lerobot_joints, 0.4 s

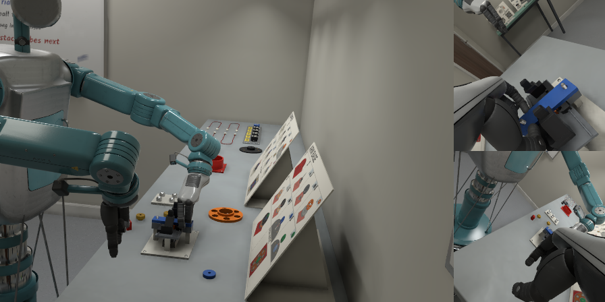R joints 96 65 -94 72 128 -87 -96, 472 -396 143, 0 0 -100, -18 98 0, 20, tips 15 22 124, 15 72 126, 7 43 74. L joints 83 -2 -89 44 111 -57 -57, 547 -83 53, -3 -1 -100, 2 100 -1, 12, tips 18 -28 106, 18 -65 108, 6 -45 63. Torso joints 280. Base. Camera 733 -1152 533, -8 97 -24, 99 10 7
{"right_j1.pos": 95.7, "right_j2.pos": 64.8, "right_j3.pos": -94.0, "right_j4.pos": 71.7, "right_j5.pos": 128.1, "right_j6.pos": -86.7, "right_j7.pos": -96.5, "right_grip.pos": 21, "right_thumb_x.pos": 14.8, "right_thumb_y.pos": 22.2, "right_thumb_z.pos": 124.4, "right_index_x.pos": 14.8, "right_index_y.pos": 71.8, "right_index_z.pos": 125.7, "right_middle_x.pos": 6.6, "right_middle_y.pos": 43.2, "right_middle_z.pos": 73.8, "left_j1.pos": 83.3, "left_j2.pos": -1.6, "left_j3.pos": -89.3, "left_j4.pos": 44.3, "left_j5.pos": 111.0, "left_j6.pos": -56.6, "left_j7.pos": -56.5, "left_grip.pos": 12, "left_thumb_x.pos": 17.6, "left_thumb_y.pos": -27.9, "left_thumb_z.pos": 106.5, "left_index_x.pos": 17.8, "left_index_y.pos": -64.7, "left_index_z.pos": 107.8, "left_middle_x.pos": 6.4, "left_middle_y.pos": -44.7, "left_middle_z.pos": 63.0, "t1.pos": 280.5, "forward.pos": 0.0, "left.pos": 0.0, "turn_left.pos": 0.0}

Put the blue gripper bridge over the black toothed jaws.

{"right_j1.pos": 95.7, "right_j2.pos": 64.8, "right_j3.pos": -94.0, "right_j4.pos": 71.7, "right_j5.pos": 128.1, "right_j6.pos": -86.8, "right_j7.pos": -96.5, "right_grip.pos": 90, "right_thumb_x.pos": 15.2, "right_thumb_y.pos": -10.5, "right_thumb_z.pos": 123.6, "right_index_x.pos": 21.9, "right_index_y.pos": 103.7, "right_index_z.pos": 125.1, "right_middle_x.pos": 4.0, "right_middle_y.pos": 93.0, "right_middle_z.pos": 124.6, "left_j1.pos": 83.2, "left_j2.pos": -1.7, "left_j3.pos": -89.4, "left_j4.pos": 44.1, "left_j5.pos": 111.0, "left_j6.pos": -56.6, "left_j7.pos": -56.6, "left_grip.pos": 0, "left_thumb_x.pos": 17.3, "left_thumb_y.pos": -32.3, "left_thumb_z.pos": 103.9, "left_index_x.pos": 18.9, "left_index_y.pos": -57.6, "left_index_z.pos": 105.0, "left_middle_x.pos": 6.4, "left_middle_y.pos": -44.7, "left_middle_z.pos": 62.9, "t1.pos": 280.4, "forward.pos": 0.0, "left.pos": 0.2, "turn_left.pos": 0.0}
